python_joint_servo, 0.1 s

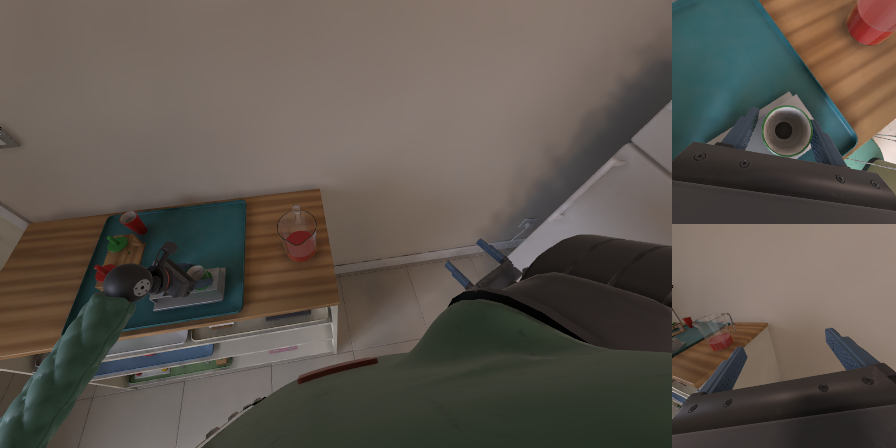R joints -44 -6 44 128 109 -47 92, 308 -495 175, 99 15 -7, 16 -99 6, 110. L joints 6 44 -31 119 48 -62 160, 601 196 78, 33 -46 -82, -86 -51 -6, 68. Torso joints 916. Base. Camera 119 -27 825, 53 -24 -81, -41 -91 0
right.servo_j([-0.761, -0.110, 0.775, 2.239, 1.900, -0.817, 1.598])
right.gripper.move(0.110)
left.servo_j([0.097, 0.765, -0.542, 2.072, 0.838, -1.091, 2.784])
left.gripper.move(0.068)
torso.move(0.916)
base.move(0.000, 0.000, 0.000)

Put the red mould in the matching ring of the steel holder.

left.servo_j([0.097, 0.765, -0.544, 2.073, 0.831, -1.093, 2.786])
left.gripper.move(0.075)
